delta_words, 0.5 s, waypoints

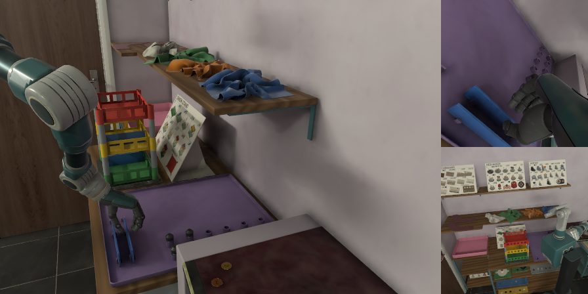R -269 609 843, 9 99 -14, 88 -1 47, 20, tips 15 30 124, 21 65 125, 4 64 125, -12 65 121, -28 67 110. Base. Camera 679, 0 38 92, 100 -1 0

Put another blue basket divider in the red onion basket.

R down 25 away 1 tipaway 0 close 14t499507500i500493500m500491500r500493500l501488499 B500500500
